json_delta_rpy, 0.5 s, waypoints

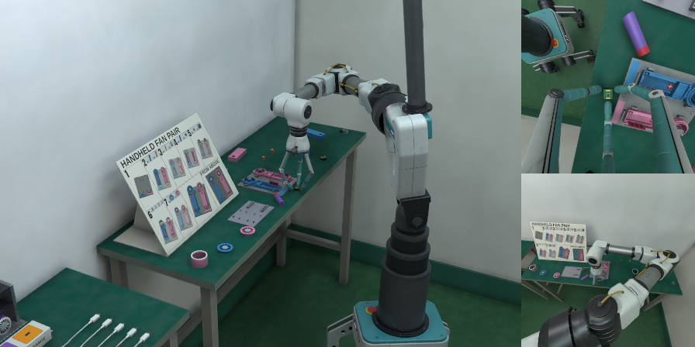R 349 -269 13, 0 0 -100, 71 -70 0, 29, tips 0 -21 199, 18 10 199, -18 10 199. Base. Camera 551 1823 1097, -3 -90 -44, -100 3 0

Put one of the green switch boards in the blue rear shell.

{"arm": {"position": {"x": 0.0, "y": 0.1, "z": 0.0}, "rotation": {"roll": 0.0, "pitch": -0.1, "yaw": -0.1}, "grip": 0.10, "thumb": {"thumb_x": 0.0, "thumb_y": 4.4, "thumb_z": 1.1}, "index": {"index_x": -2.8, "index_y": -1.8, "index_z": 0.1}, "middle": {"middle_x": 6.1, "middle_y": -3.7, "middle_z": 1.0}}, "base": {"forward": 0.1, "left": -0.2, "turn_left": 0.0}}
